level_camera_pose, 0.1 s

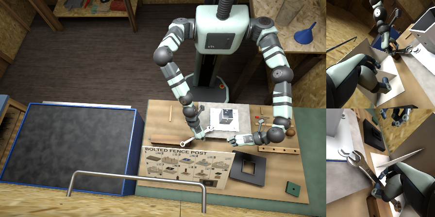R 108 1047 264, -3 100 -3, 49 -1 -87, 7, tips 14 24 91, 16 50 92, 6 37 53, -8 37 47. L 269 975 209, -34 94 -2, 94 34 6, 19, tips 14 -17 91, 14 -62 92, 5 -36 62, -8 -34 55. Base. Camera 1136, -8 92 39, 100 9 0
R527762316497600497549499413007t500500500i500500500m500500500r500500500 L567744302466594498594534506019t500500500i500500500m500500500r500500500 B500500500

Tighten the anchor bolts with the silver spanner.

R527762316498600497549499413000t500506497i501492496 Lm500499499
